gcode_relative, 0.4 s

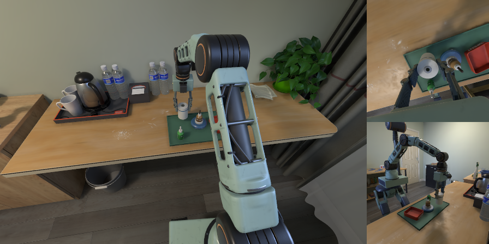R 633 94 107, -1 0 -100, 0 -100 0, 55. Camera 1 130 649, 69 -4 -72, -6 -100 0

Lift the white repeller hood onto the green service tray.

G91 G1 X0.0 Y0.4 Z-10.1 A0.0 B0.0 C0.0 S53.1
